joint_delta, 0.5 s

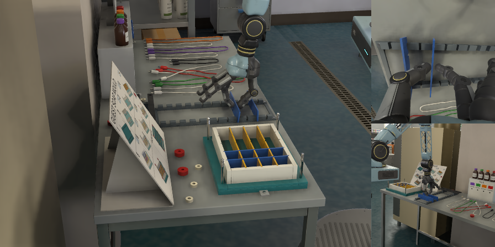R joints -2 40 2 131 -10 -1 1, 569 40 935, 16 3 -99, 96 21 16, 8, tips 0 -17 176, 30 124 157, 0 14 178, -30 124 157. Torso joints 665. Base. Camera 571 1829 1736, 9 -89 -44, -100 -9 -2

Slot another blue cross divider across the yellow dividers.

R500503499498500498500498t500502500i500500500m500498500r500499501 B500500500
